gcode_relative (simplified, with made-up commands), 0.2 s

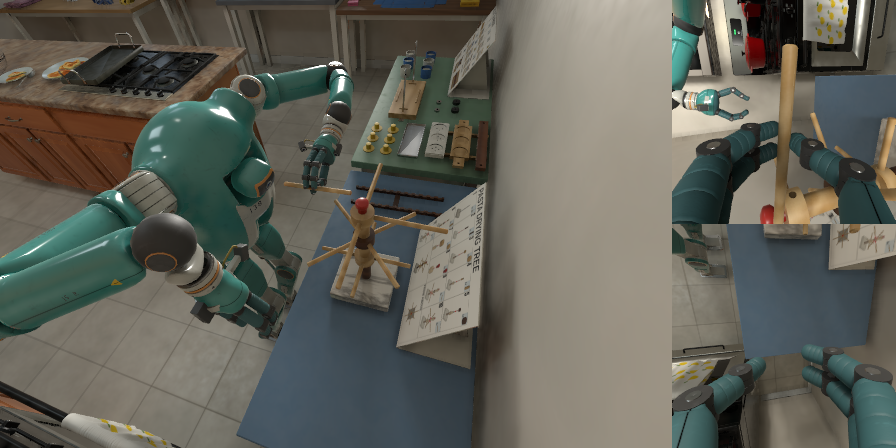R 367 -401 379, 18 1 -98, 98 0 18, 34, tips 0 -26 146, 12 25 146, -12 25 147. L 332 -17 343, -3 -96 -29, 9 29 -95, 7, tips 0 12 145, 12 -11 147, -12 -12 146. Base. Camera 624 -547 902, -27 58 -77, 95 30 -10

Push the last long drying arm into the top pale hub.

T1 G91 G1 X0.0 Y0.0 Z0.0 A0.0 B0.0 C0.0 S33.3
T2 G91 G1 X-8.1 Y-26.1 Z-14.0 A-1.3 B3.4 C1.8 S0.0
